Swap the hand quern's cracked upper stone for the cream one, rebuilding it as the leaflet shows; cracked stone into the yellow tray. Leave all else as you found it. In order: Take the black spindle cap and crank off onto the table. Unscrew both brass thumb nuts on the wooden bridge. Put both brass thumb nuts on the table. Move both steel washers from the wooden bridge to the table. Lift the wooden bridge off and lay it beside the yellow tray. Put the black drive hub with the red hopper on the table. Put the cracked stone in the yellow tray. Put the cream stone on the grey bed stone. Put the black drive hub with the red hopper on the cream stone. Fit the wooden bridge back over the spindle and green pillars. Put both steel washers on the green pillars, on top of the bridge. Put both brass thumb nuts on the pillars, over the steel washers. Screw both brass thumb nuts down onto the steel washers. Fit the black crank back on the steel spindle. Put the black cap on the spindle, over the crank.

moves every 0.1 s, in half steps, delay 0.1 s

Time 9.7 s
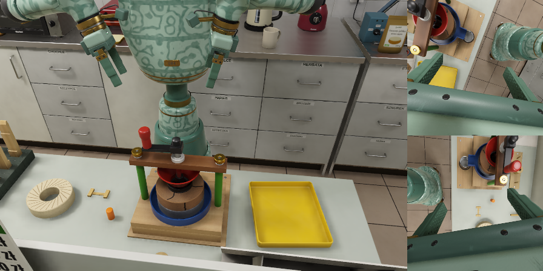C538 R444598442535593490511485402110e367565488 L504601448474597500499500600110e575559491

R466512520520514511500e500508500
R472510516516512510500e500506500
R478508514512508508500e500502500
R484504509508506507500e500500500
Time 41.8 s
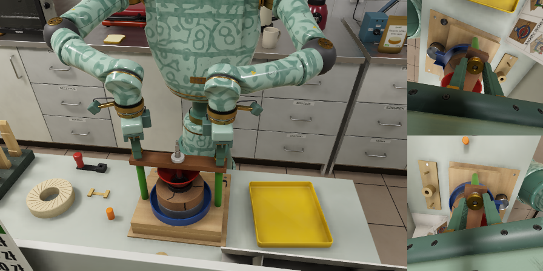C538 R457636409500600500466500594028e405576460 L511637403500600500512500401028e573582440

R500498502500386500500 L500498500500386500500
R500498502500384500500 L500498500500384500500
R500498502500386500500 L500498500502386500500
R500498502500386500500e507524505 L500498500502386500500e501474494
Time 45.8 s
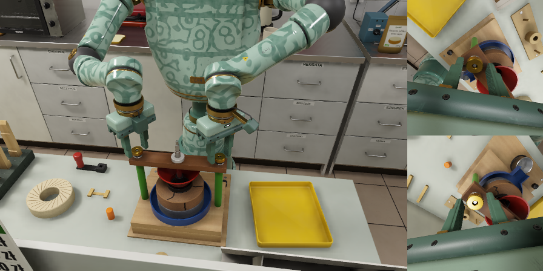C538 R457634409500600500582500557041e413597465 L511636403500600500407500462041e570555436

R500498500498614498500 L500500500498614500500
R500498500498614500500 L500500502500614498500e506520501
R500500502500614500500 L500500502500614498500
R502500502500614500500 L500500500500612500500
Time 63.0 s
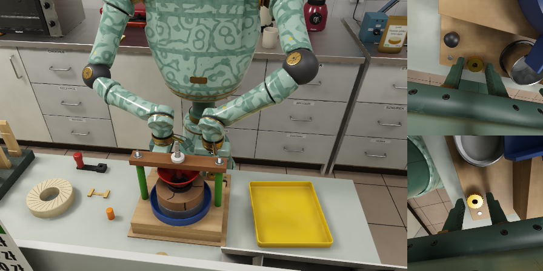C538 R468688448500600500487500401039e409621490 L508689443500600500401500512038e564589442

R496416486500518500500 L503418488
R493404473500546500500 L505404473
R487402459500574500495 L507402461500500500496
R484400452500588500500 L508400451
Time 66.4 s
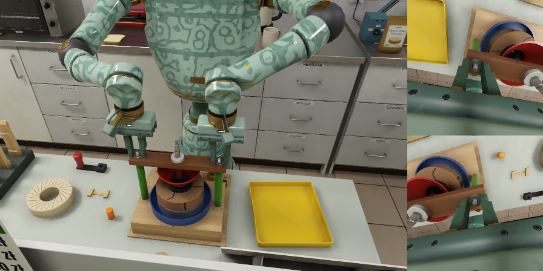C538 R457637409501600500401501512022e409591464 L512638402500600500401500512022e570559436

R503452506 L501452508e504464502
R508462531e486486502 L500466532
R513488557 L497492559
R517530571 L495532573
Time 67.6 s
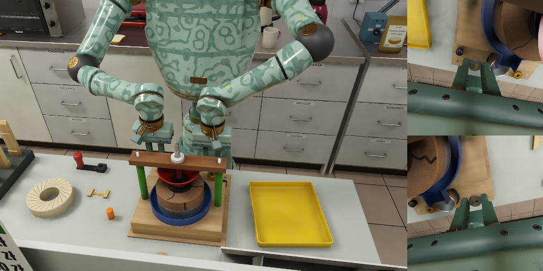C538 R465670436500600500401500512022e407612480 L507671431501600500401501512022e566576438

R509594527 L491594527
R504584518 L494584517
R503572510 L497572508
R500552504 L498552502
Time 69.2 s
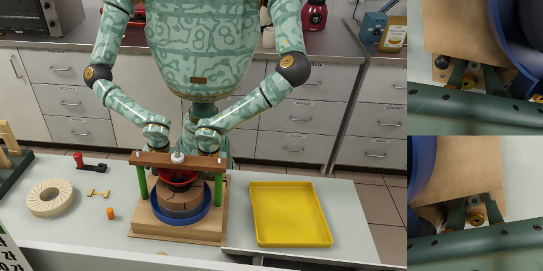C538 R466693440500600500401500512033e413620486 L505694435500600500401500512033e560593443

R500466498 L502466500
R494440497498500500500 L500440500e510454481
R488422499498498500500 L500422502500506498500
R469412496492492501500 L500404502500526498500
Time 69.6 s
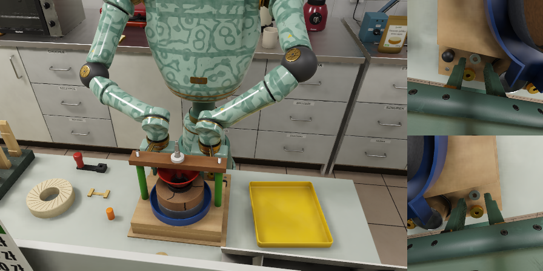C538 R465682440500600499401500511033e408617485 L505683435500600500401500514033e563584440

R453408492486486500500 L500396500500546500527
R442408491484482500500 L500392500500554500500
R439408491484482502500 L500394500502556498500
R438410489484484502500 L498396496502558498500
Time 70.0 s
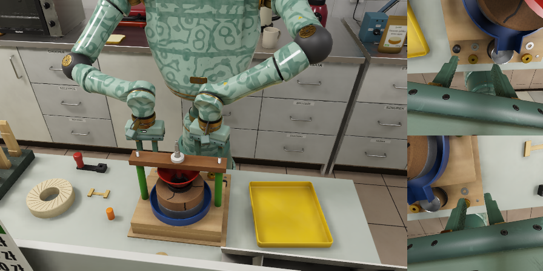C538 R456665438501599489400501501033e398611486 L505664435499600499410500543060e567573437

R438410489484484500500 L496402486500558498500
R438410489484482500500 L492410471500558500500
R439410491484482500500 L489422455500558500500
R441412491484482498500 L482436436500558498500
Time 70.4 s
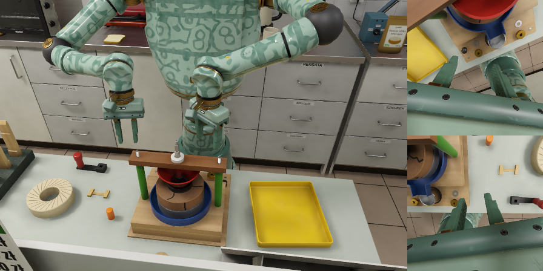C538 R441644435503597475401500487033e381597492 L504642429499600500440500580060e570559436

R444418491486484498500 L474448421500558498500
R455434491488488497500 L468462417500558500500
R469454494492492499500 L463474424500558500500
R486476498 L448486440500556500500
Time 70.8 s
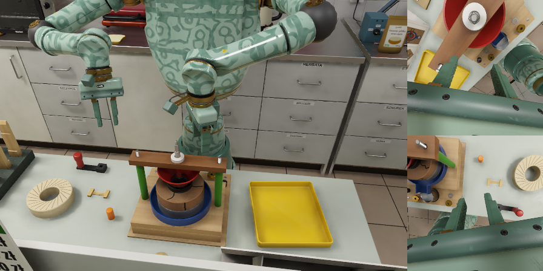C538 R431630434508594467403500478033e372588499 L497633412500600500478500598060e562559436

L436496457498554500500
L441506477498544500500
L453510494498530500500
L474508501498516500500
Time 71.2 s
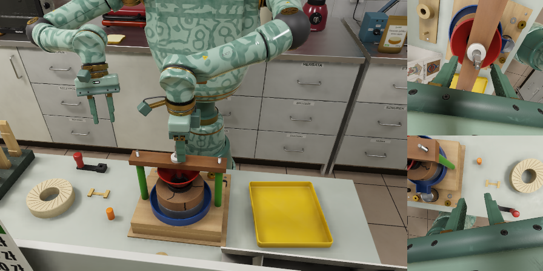C538 R431629434508594467403500477033e372588499 L485634406500600501510499599060e549564436

L492504503
hold
hold
L498512500498498500500
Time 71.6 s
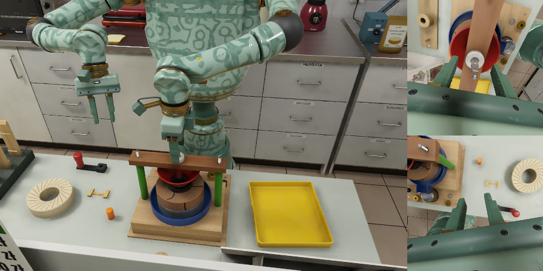C538 R431629434508594467403500477033e372588499 L484634406500600500513500599060e548564437

L498526500
L498534500500498500500
L500532500
L500524500
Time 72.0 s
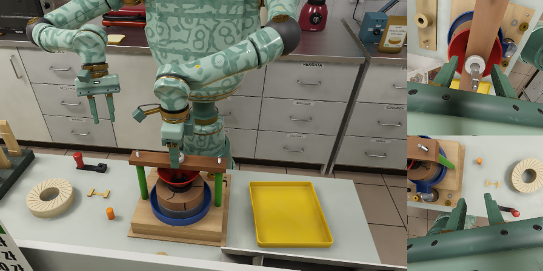C538 R431629434508594467403500477033e372588499 L484640406500600500511500599060e546568437

L500516502
L502508502
L502502500
hold
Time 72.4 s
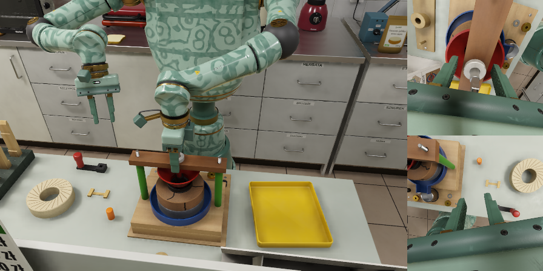C538 R431629434508594467403500477033e372588499 L484643406500600500511500599060e546570437

hold
L500500502498500500460
L500500502498500500460
L500498500500500500460
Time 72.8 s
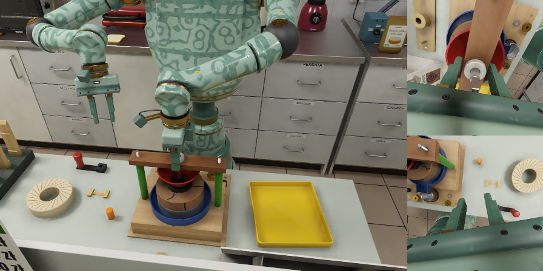C538 R431629434508594467403500477033e372588499 L484643406500600499511501599040e547570437

L500498500500500500490
L500498502500500500490
L500498502500500500490
hold
hold
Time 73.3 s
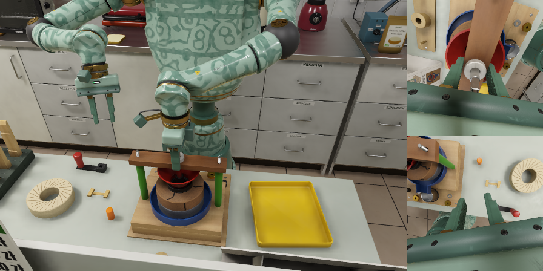C538 R431629434508594467403500477033e372588499 L484643406500600499511501599040e546570437

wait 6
L500496502
hold
hold
hold
L500488500
L500476500
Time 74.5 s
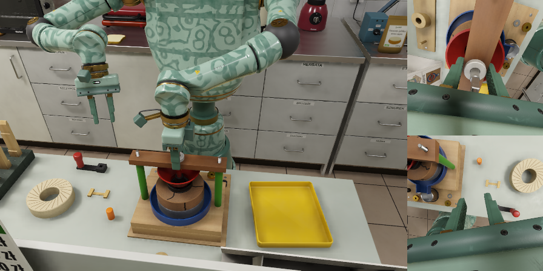C538 R431629434508594467403500477033e372588499 L484643406500600499511501599040e547569437

L500460502
R504500500 L500452502
R519504494496500498500 L500442502e506460497
R542510485492502497500 L502438502e506456497
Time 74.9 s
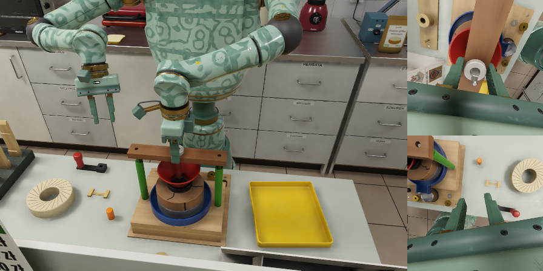C538 R432629433508594467403500478033e373589498 L484634406500600499511501599040e548563436

R569520473488502497500 L502436500
R591526467486504498500 L504438502
R600526462483506496500 L518436500500494500500
R602526461481506496500 L538440499500488500500
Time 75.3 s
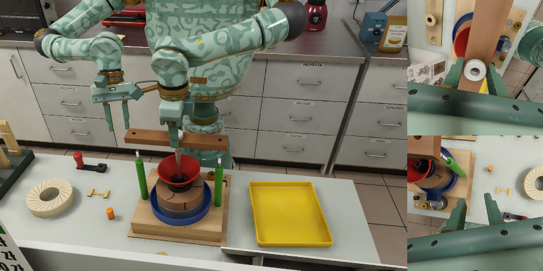C538 R447633427509591459402500480033e384598488 L484621406500600499511501599040e550555436

R604526461481504496500 L568462500502478500500
R604526463481504496500 L597488500502468500500
R602528461482504498500 L611506499500464500500
R596526464482504498500 L611516499500464500500
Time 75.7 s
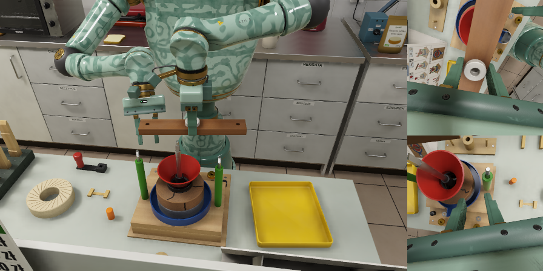C538 R469639419509584447401501483033e402609480 L500615406500600499492501600040e568550437

R577520473486504498500 L607528499502462500500
R552512482490502497500 L602538498502462500500
R527506491 L597550498500462500500
L593556499500464498500e567518524
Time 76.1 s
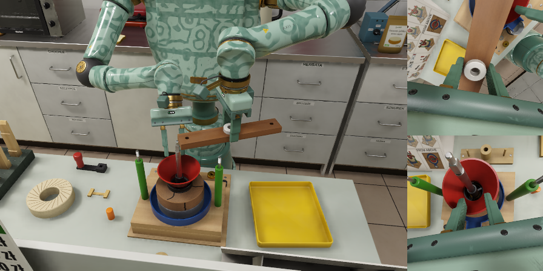C538 R483643413509579440401500485033e413613477 L523621405500600499466500594040e586553441

R500500500498500500500 L591562499500464498500
L589562499500464500500
L589564499500464500500
L589564499500464500500
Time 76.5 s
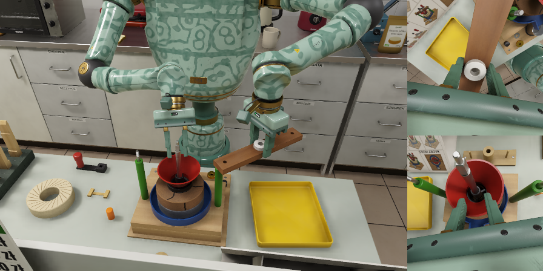C538 R484643413509579439401500485033e413613477 L542635405500600499442501581040e599559446

L587564500500464500500
L587564500500466500500
L588564497500464500500
L588564497500464500500
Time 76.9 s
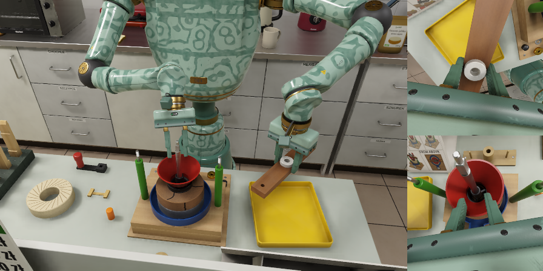C538 R484643413509579439401500485033e413613477 L560649405500600500423500563040e607565453

L589562499500464500500
L587562500500466500500e519522520
L587562500500464500500
L587564500500464498500
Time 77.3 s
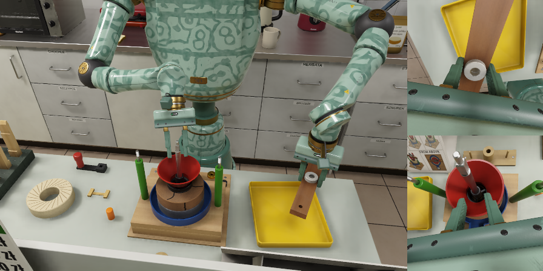C538 R484643413509579439401500485033e413612477 L579663405500600500409500541040e612571457

L587564500498464498500
L584564498498466500500
L578566499500466500500
L566568500500470500500
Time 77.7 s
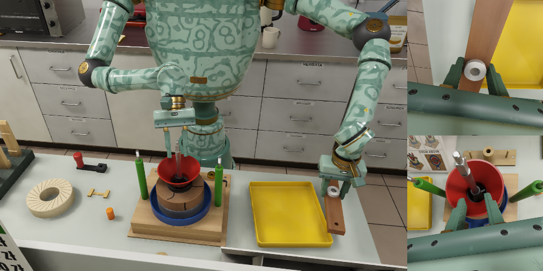C538 R484643413509579439401500485033e413613477 L598677405500600500401500515040e612579460

L540568499498482500500
L518564500
L504548500
L498530500
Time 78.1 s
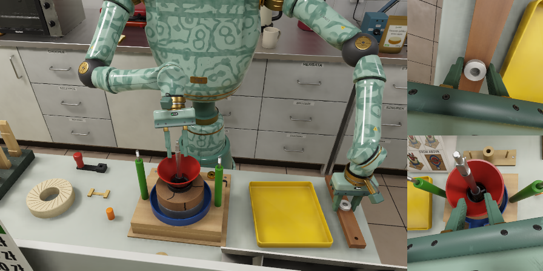C538 R484643413509579439401500485033e413613477 L606691405500600500400500504040e606589459

L498520500
L498516500
L498508500
L498506500500500500500
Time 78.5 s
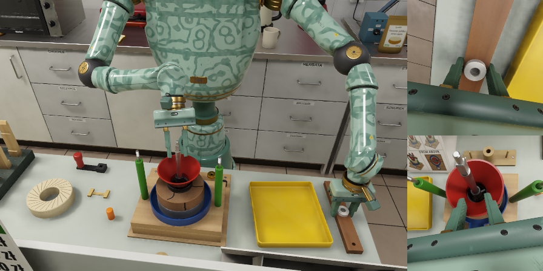C538 R484643413509579439401500485033e413612477 L606695404501600500400501504040e603592458

hold
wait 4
R502500498
hold
hold
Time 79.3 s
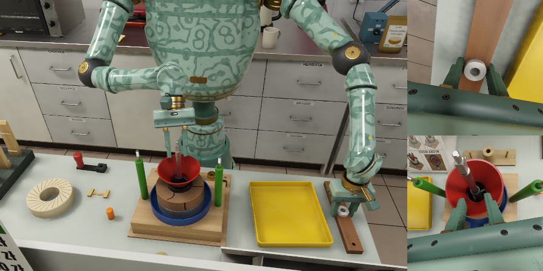C538 R484643413509579439401500485033e413613477 L606695404502600500400502504040e603592458

hold
R502512486
R505526473
R504532469
R505532473
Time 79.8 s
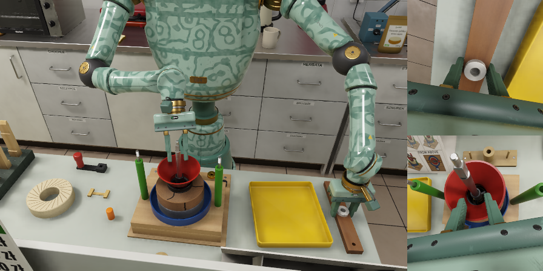C538 R484647410509579439401500486033e415612476 L606695404502600500400502504040e603592458

R505530475
R503528477
R502522482
R503516488
